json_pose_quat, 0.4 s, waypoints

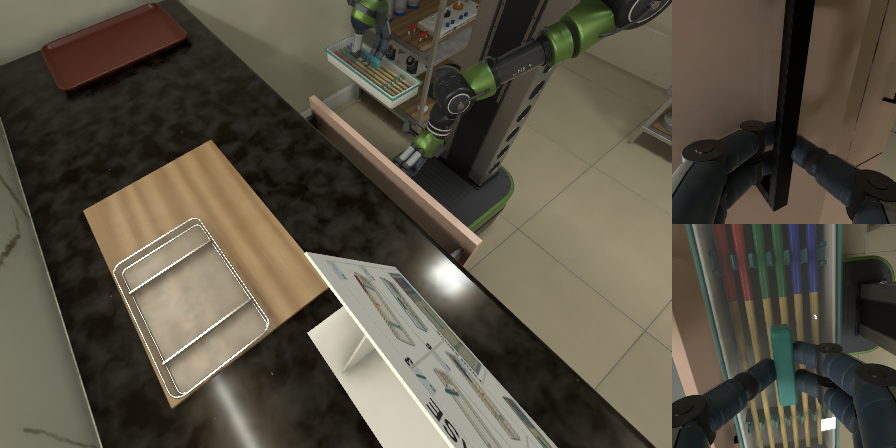R 356 -116 272, -10 -2 -99, -99 1 10, 8, tips 0 -12 143, 12 13 147, -12 13 146. L 448 107 79, 82 0 -58, -58 0 -82, 0, tips 0 8 143, 12 -2 144, -12 -3 144. Base. Camera 869 455 773, -26 -43 -86, -79 61 -6
{"right": {"position": [0.356, -0.116, 0.272], "rotation": [0.042, 0.703, -0.709, -0.029], "gripper": 0.008, "thumb": [0.000, -0.012, 0.143], "index": [0.012, 0.013, 0.147], "middle": [-0.012, 0.013, 0.146]}, "left": {"position": [0.448, 0.107, 0.079], "rotation": [0.325, -0.627, 0.629, -0.325], "gripper": 0.000, "thumb": [0.000, 0.008, 0.143], "index": [0.012, -0.002, 0.144], "middle": [-0.012, -0.003, 0.144]}, "base": [0.000, 0.000, 0.000]}

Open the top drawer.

{"right": {"position": [0.355, -0.116, 0.273], "rotation": [0.041, 0.703, -0.709, -0.028], "gripper": 0.000, "thumb": [0.000, 0.011, 0.131], "index": [0.012, -0.007, 0.138], "middle": [-0.012, -0.006, 0.138]}, "left": {"position": [0.360, 0.106, 0.084], "rotation": [0.325, -0.626, 0.629, -0.327], "thumb": [0.000, -0.016, 0.128], "index": [0.012, 0.015, 0.134], "middle": [-0.012, 0.013, 0.135]}}
